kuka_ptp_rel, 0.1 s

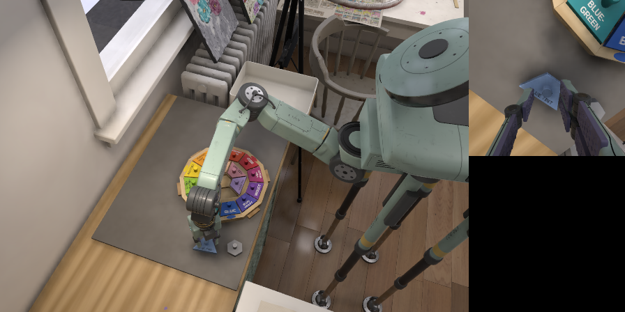R joints 20 107 -89 104 -73 86 140, 635 272 59, 0 1 -100, -83 -56 0, 37. Torso joints 591. Base. Camera 492 725 1172, 8 -57 -82, -99 -16 2

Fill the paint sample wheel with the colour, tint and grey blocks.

PTP_REL {A1 -0.07, A2 -0.14, A3 -0.28, A4 0.01, A5 -0.12, A6 -0.14, A7 -0.01}
GRIP(0.0)
